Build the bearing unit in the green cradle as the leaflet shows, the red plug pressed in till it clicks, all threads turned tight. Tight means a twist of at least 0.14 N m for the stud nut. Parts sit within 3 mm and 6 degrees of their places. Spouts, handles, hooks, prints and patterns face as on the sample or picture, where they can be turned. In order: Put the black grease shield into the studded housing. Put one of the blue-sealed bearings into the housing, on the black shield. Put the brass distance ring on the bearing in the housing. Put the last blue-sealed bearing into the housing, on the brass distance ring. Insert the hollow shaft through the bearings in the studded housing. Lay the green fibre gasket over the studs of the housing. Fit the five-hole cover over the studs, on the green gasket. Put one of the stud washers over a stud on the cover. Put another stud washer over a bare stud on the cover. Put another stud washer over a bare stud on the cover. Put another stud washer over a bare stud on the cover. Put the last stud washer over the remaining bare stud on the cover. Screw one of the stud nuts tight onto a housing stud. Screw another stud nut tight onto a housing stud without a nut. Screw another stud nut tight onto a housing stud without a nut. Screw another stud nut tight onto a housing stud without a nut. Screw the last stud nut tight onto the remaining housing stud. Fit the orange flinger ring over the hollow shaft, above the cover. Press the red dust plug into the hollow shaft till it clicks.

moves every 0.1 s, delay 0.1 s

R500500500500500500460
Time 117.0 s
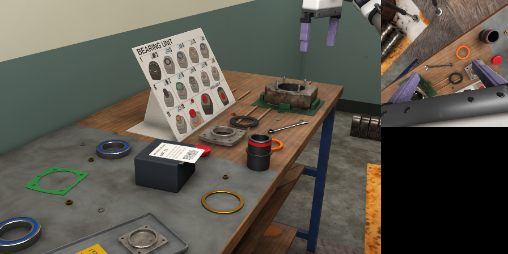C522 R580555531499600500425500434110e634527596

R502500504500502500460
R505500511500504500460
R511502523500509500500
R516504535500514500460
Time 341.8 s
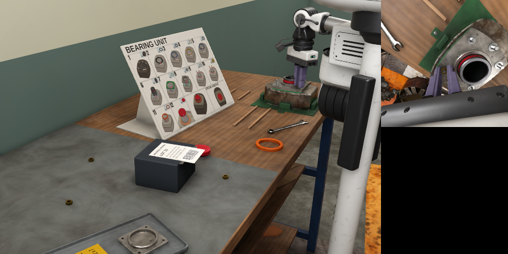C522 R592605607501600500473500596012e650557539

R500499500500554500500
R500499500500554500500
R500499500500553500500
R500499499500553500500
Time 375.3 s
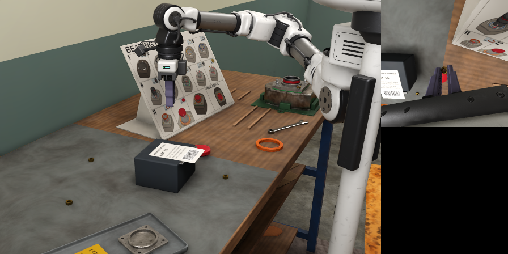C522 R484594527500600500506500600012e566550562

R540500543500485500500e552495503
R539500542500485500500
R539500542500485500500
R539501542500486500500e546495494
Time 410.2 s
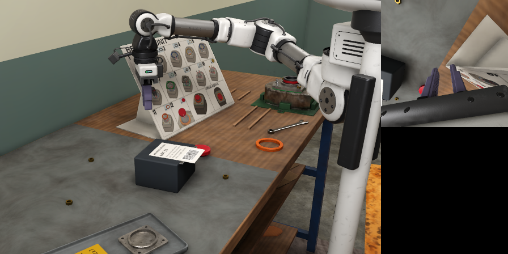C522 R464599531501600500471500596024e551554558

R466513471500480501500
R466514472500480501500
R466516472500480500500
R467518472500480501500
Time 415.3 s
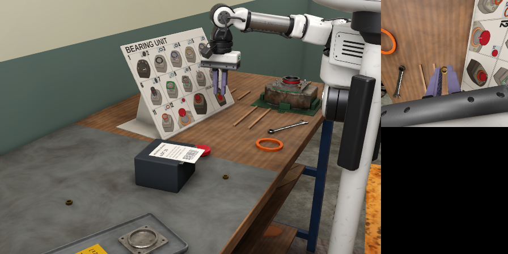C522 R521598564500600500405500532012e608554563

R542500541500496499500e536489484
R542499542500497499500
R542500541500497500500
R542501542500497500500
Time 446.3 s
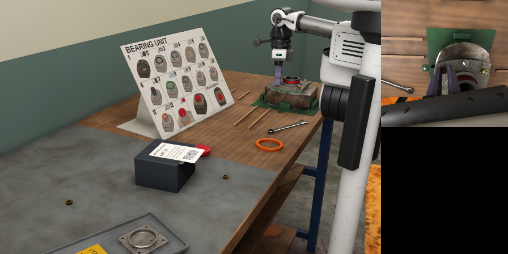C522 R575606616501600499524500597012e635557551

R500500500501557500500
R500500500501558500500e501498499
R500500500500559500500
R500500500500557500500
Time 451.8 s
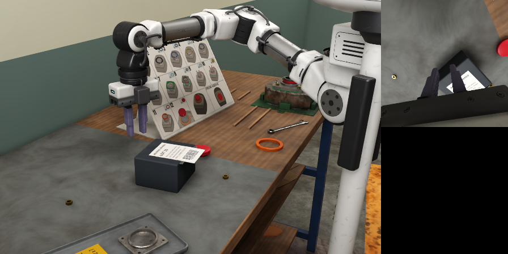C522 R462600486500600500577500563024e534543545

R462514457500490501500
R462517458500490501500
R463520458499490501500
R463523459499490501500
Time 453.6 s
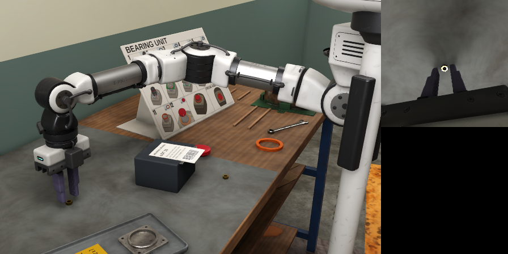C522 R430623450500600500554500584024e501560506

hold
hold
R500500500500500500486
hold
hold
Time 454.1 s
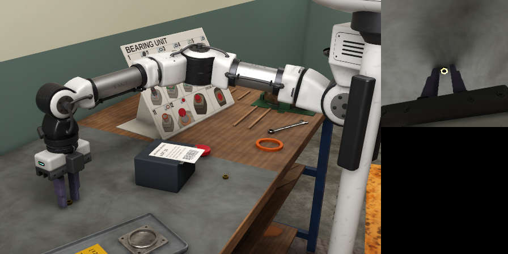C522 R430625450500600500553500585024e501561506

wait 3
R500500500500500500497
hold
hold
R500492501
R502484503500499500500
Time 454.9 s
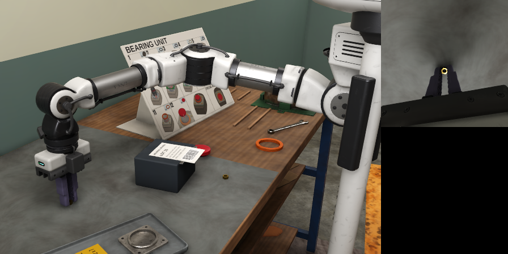C522 R430625450500600500553500585012e501561506

R507478511500496500500
R514477520501492500500
R521476531500487500500
R528476539500483500500
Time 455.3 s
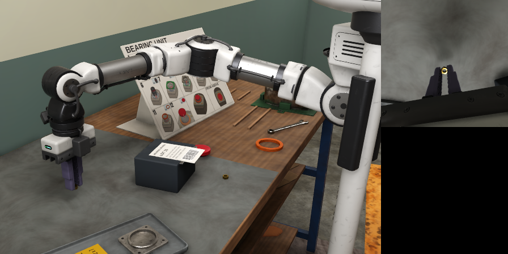C522 R433616456500600501547500588012e503557511

R532478545500481499500
R533481546500481499500
R532484547500481499500
R533488548500481499500
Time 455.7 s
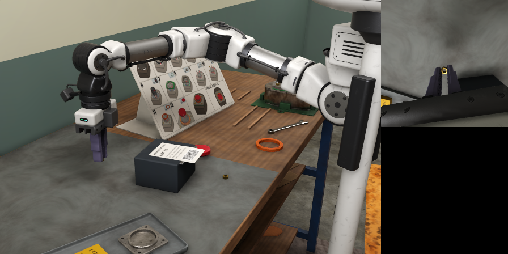C522 R446608473500600500523500597012e514551528

R534492548500481499500
R534495548500481500500
R534498549500481500500e542507536
R534500549500482499500e543509533
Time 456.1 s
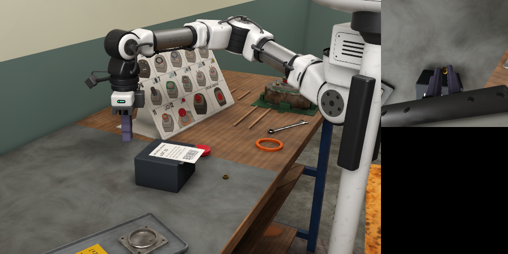C522 R459604493499600500496500600012e530549544

R533503547500482499500
R530505544500483500500
R523507533500487500500
R515508522500491499500
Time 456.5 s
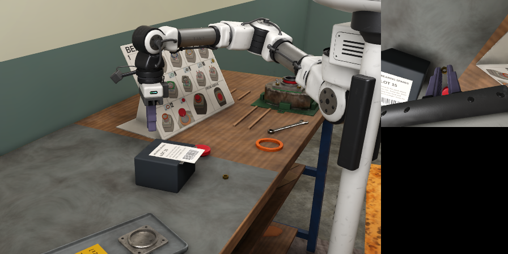C522 R472606511499600500473500596012e547553557

R507506510
hold
R500500500501500500500
hold
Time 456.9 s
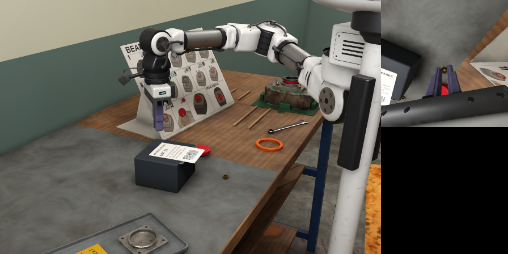C522 R475608515500600500467500594012e553555559

hold
B498498497
B494491487
B488481474
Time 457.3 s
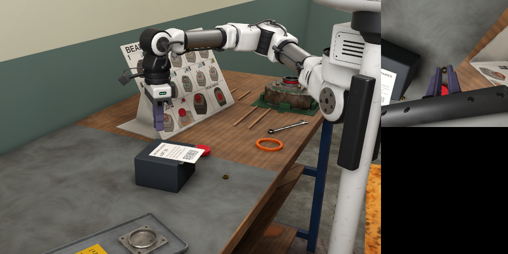C522 R475608516500600501468500595012e553555559

B482472462
B478466455
B477466454
B480470459
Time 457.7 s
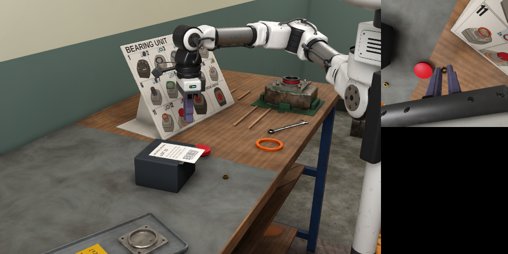C522 R499608532500600501478500598012e577554566

B485478469
B492488482
hold
hold
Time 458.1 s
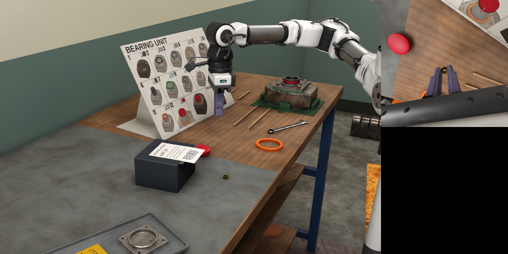C522 R517607542500600500486500599012e601555571

hold
hold
hold
hold
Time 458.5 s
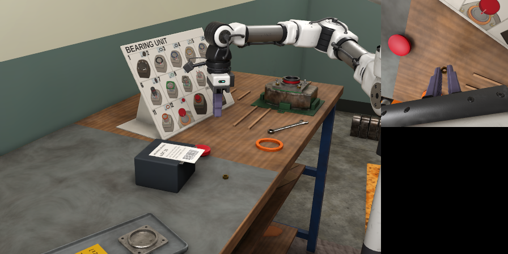C522 R516607542500600500485500599012e601555571

R501500501
R505496505500498500500
R511492511500494500500
R521486520500489500500
R530482529500486500500
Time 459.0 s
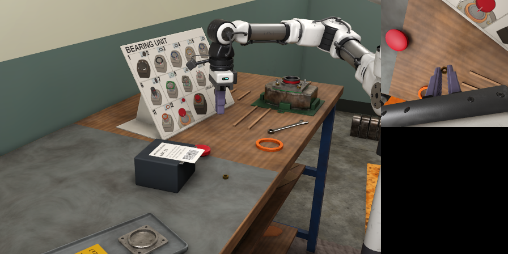C522 R519606545500600500480500598012e603554571

R536480536500483500500
R539482538500482500500
R540484538500481500500e544494497
R540486538500482499500e544489494
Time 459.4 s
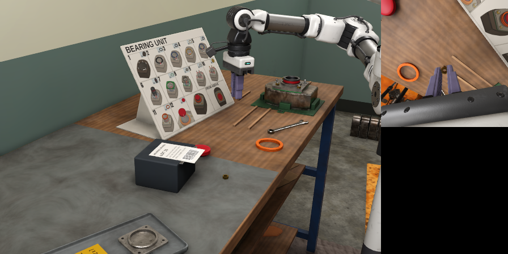C522 R533598559500600500458500591012e619554572

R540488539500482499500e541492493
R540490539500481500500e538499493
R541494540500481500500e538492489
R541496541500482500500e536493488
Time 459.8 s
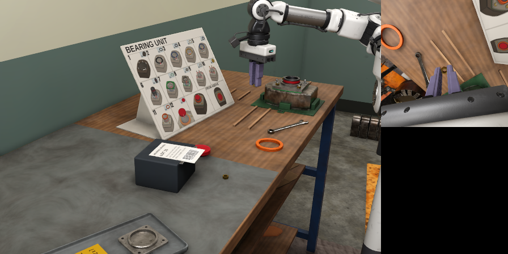C522 R550593575500600500436500577012e636551570

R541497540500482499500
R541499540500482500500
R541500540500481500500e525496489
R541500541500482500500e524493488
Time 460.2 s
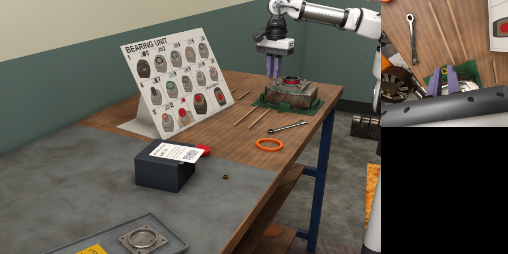C522 R566593591500600500419500559010e650551566

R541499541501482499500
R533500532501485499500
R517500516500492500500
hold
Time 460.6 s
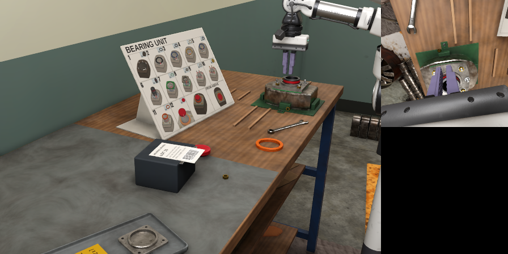C522 R581593605501600500408501539009e658550562

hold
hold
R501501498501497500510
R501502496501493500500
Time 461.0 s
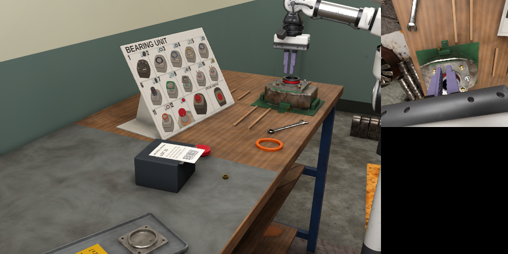C522 R581592605500600500408500539009e658551562

R502504492502488501500
R502506489504483501500
R503507487505480500500
R503507487505479499500
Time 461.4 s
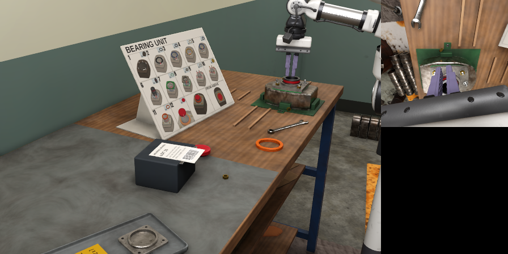C522 R582594602499600504402498521009e661552561

R503507487504479499500
R503508487504480500500
R503510488504481499500
R502513490504483499500
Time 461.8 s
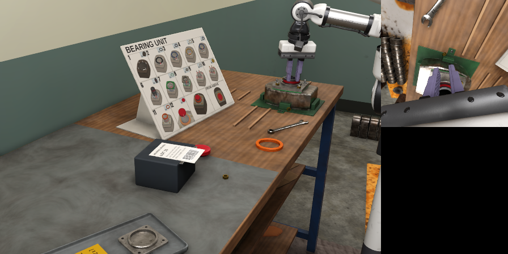C522 R583597597498599510400499492019e666555559

R501520495503488499500
R501527500502494500500
R500534503
R499537504500499500500
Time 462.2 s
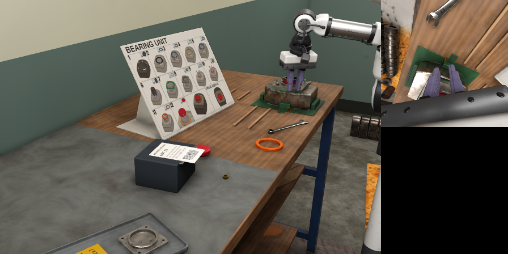C522 R584606595497599514403500478019e669559557

R499533504
R499525504
R500514502
R500505501
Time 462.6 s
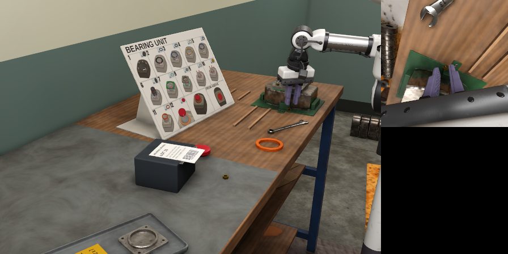C522 R583618597497599514403501477019e670566558

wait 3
R500500500
R499502500
R499504500
R499505500500499500500
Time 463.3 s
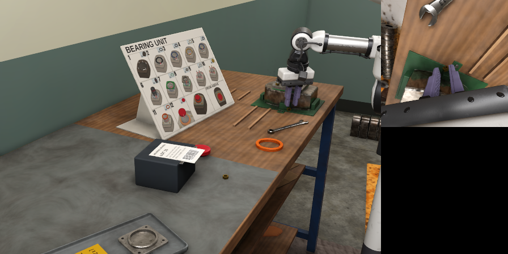C522 R583619597497599514403500477019e670566558

R500505500
R500506501
R500506501
R499505501
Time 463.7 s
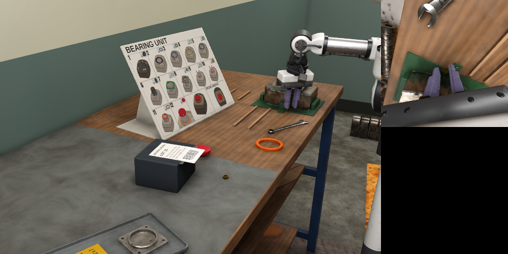C522 R583621597497599514403501476019e670567558

R499505501
R500505501
R500505501
R500503500
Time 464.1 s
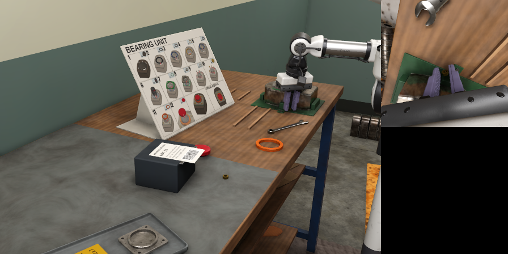C522 R583623597497599514403501476019e669569559

R500502500
hold
hold
hold
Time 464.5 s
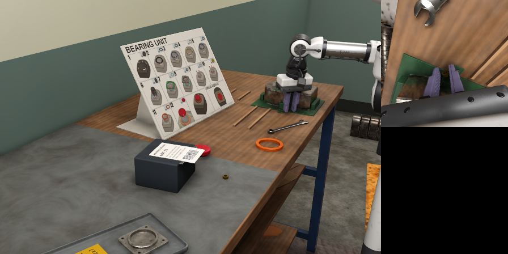C522 R583624597497599514403501476019e669569559

R500500500500500500492
hold
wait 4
R499495496499500500500
R498491492498500499500
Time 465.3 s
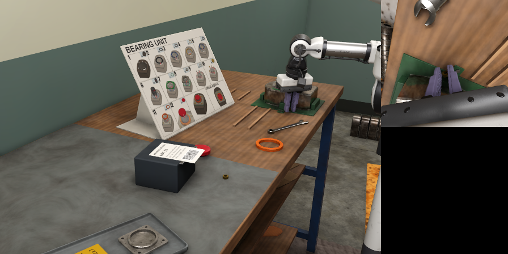C522 R583624597497599514403501476014e669569559

R493489483495500499500
R487491476491500498500
R484494472486500497500
R483496472482500496500
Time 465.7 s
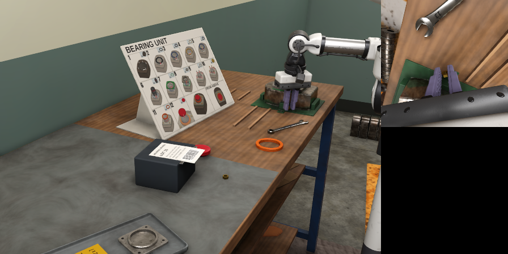C522 R580620591499600507403500476014e667567560

R484498474480500495500
R485499477480500495500
R487500480480500495500e475501512
R488500483481500496500e476493510
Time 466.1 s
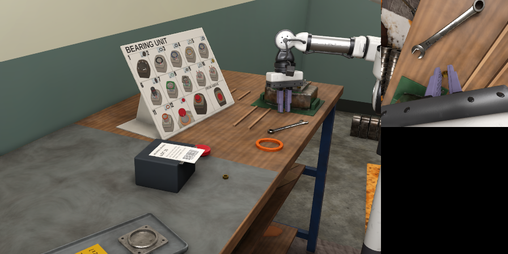C522 R574619581505598482403501476014e657567566

R489499484481500496500e478488508
R489500484481501496500e477492508
R489500485481501495500e477500508
R488500485481500495500e475501508
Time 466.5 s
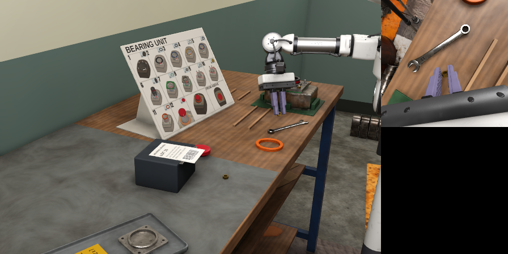C522 R569619573511588453403500477014e645564570

R489501486481500496500e475498507
R490502487483500496500e476497506
R493505491487500497500e483501504
R496507495491500498500e487501503
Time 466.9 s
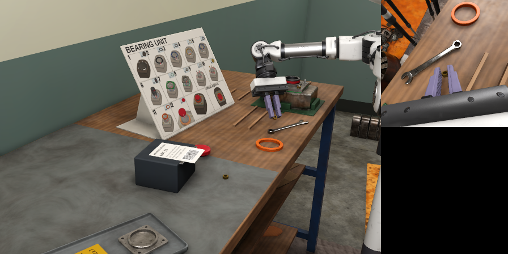C522 R565620568516574435403500476014e638564572

R499506498
hold
R500500500500500500500
hold
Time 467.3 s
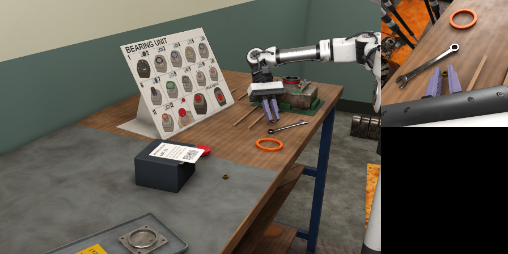C522 R564622566517568429403500476014e635564573

R500500500
R500501500
R500502500
R500503500
R500503500
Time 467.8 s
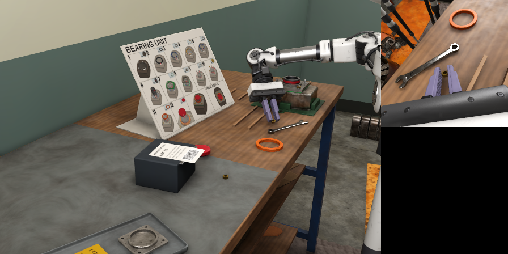C522 R564622566517568429403500476014e635565573

R500503500
R500503500
R500503500
R500503500
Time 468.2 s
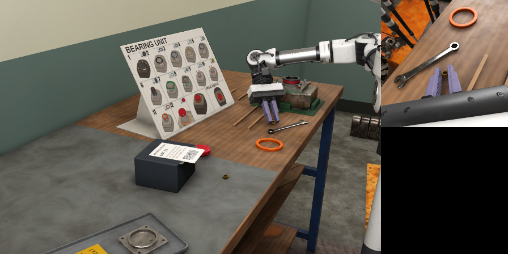C522 R564623566518568429403500476014e635565573

R500503500
R500500500
hold
hold
